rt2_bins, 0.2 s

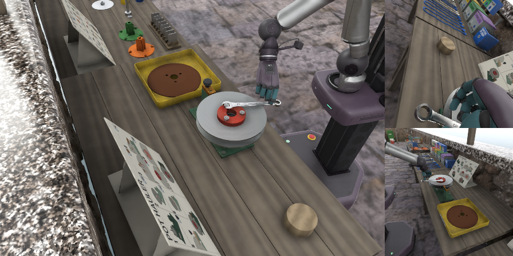R 462 118 930, 1 3 -100, 24 97 3, 14, tips 17 26 107, 17 68 108, 6 44 74, -10 40 66, -21 39 59. Base. Camera 915 874 1674, -16 -66 -73, -98 22 1

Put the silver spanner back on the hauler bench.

0 130 129 129 128 127 100 217 128 128 128 128 128 128 128 128 128 128 128 128 128 128 128 128 128 128
